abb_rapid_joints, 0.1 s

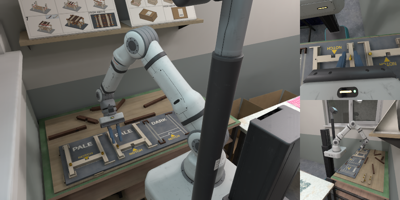R joints -22 39 106 17 68 15, 412 207 88, -59 6 -80, 8 100 1, 24. Torso joints 498. Base. Camera -311 446 751, 74 -43 -51, -51 -86 -1
MoveAbsJ [-21.9,39.4,106.5,17.1,68.4,15.2], vmax, fine, tool0;
g_MoveTo 23.6;
Set_torso [498.0];
Set_base [0.0,0.0,0.0];

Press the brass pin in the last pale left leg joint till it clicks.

MoveAbsJ [-19.9,45.0,100.4,19.1,78.0,14.4], vmax, fine, tool0;
